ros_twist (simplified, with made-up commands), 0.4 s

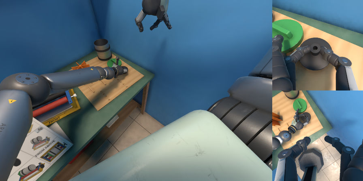R 539 -302 1219, 46 -6 -89, -14 -99 0, 33, tips 0 -26 145, 23 102 129, 0 24 147, -23 102 130. L 727 -220 862, 59 -59 -55, -72 -69 -4, 14, tips 0 11 144, 23 -83 143, 0 -21 146, -23 -87 141. Base. Head -27 54. Camera 121 -35 1413, 53 -27 -81, -45 -89 0

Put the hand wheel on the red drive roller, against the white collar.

right_twist: {linear: {x: 0.000, y: 0.000, z: 0.000}, angular: {x: 0.00, y: 0.00, z: 0.00}}
right_gripper: {position: 0.032}
right_thumb: {thumb_x: 0.000, thumb_y: 0.000, thumb_z: 0.000}
right_index: {index_x: 0.000, index_y: 0.000, index_z: 0.000}
right_middle: {middle_x: 0.000, middle_y: 0.000, middle_z: 0.000}
right_ring: {ring_x: 0.000, ring_y: 0.000, ring_z: 0.000}
left_twist: {linear: {x: -0.071, y: 0.053, z: 0.215}, angular: {x: -0.28, y: 0.44, z: 0.25}}
left_gripper: {position: 0.000}
left_thumb: {thumb_x: 0.000, thumb_y: 0.020, thumb_z: 0.022}
left_index: {index_x: 0.000, index_y: 0.010, index_z: 0.004}
left_middle: {middle_x: 0.000, middle_y: -0.022, middle_z: 0.034}
left_ring: {ring_x: 0.000, ring_y: 0.006, ring_z: 0.001}
cmd_vel: {linear: {x: 0.000, y: 0.000}, angular: {z: 0.000}}
head: {pan: 0.00, tilt: 0.00}
